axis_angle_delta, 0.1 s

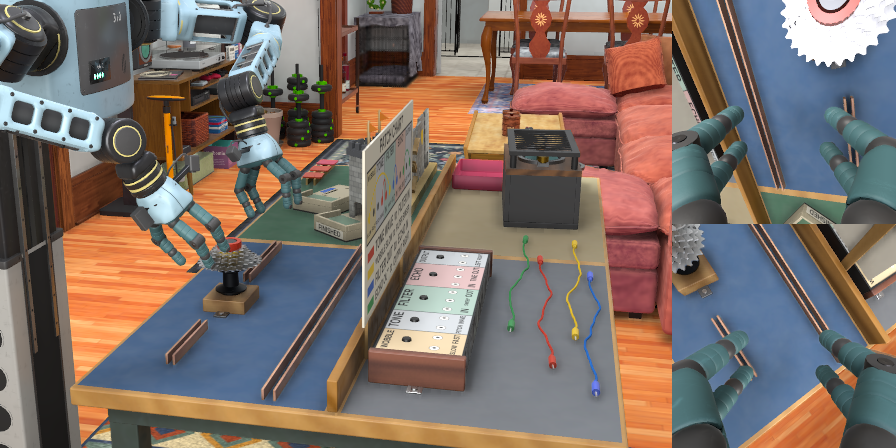R 374 -242 1009, 41 34 -85, 83 -53 18, 61, tips 19 -39 131, 19 39 131, -19 39 131, -19 -38 131. L 385 111 988, 30 -12 -95, -92 24 -32, 69, tips 19 43 131, 19 -43 131, -19 -43 131, -19 43 131. Base. Camera 909 -1579 1482, -22 93 -29, 97 23 -1

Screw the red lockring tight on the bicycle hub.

right position: 0.0 0.0 0.0; rotation: -0.98 0.18 -0.11 0.2; gripper: 6.1; thumb: 0.0 -0.1 0.0; index: 0.0 0.0 0.0; middle: 0.0 0.0 0.0; ring: 0.0 -0.1 0.0
left position: 2.1 4.2 0.6; rotation: -0.46 -0.47 0.75 12.0; gripper: 7.0; thumb: 0.0 0.0 0.0; index: 0.0 0.0 0.0; middle: 0.0 0.0 0.0; ring: 0.0 0.0 0.0
base: 0.0 0.0 0.0
